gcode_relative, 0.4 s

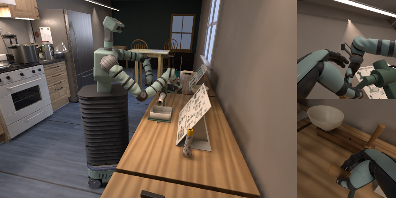R 583 -116 137, -7 49 -87, 91 -33 -26, 17, tips 12 24 104, 19 54 105, 4 54 105. L 471 -37 168, 19 -95 -26, -43 16 -89, 64, tips 12 -1 104, 20 -78 105, 5 -77 105. Base. Camera 156 -1394 598, 14 92 -37, 99 -14 2

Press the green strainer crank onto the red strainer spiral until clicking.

T1 G91 G1 X0.0 Y0.0 Z0.0 A0.0 B0.0 C0.0 S2.0
T2 G91 G1 X3.5 Y-41.0 Z-9.2 A0.1 B-1.1 C-0.1 S64.2
